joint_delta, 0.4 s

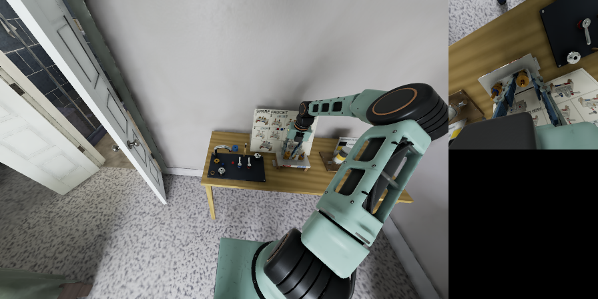R joints 41 55 39 84 -39 54 -161, 581 -160 104, 1 0 -100, 17 99 0, 42. Torso joints 299. Base. Camera -2 143 739, 66 7 -75, 10 -99 0

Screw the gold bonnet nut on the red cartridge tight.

R499500500500500500500479
